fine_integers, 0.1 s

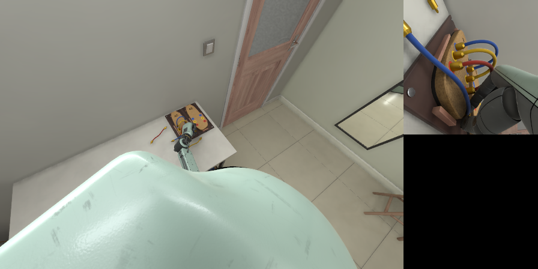R 431 442 853, 62 -12 -78, 46 86 24, 1, tips 19 41 149, 21 71 151, 8 53 89, -14 48 79. Base. Head 43 60. Camera 79 45 1721, 37 34 -87, 68 -74 0
43065,44241,85350,6945,23596,896,106,1923,4148,14928,2119,7070,15105,826,5258,8945,-1365,4835,7944,0,0,0,7425,10491

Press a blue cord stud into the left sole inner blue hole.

43083,44252,85359,6920,23586,846,0,2122,6416,14230,2524,4823,14313,826,5208,8531,-1365,4835,7531,8,0,-5,7420,10490
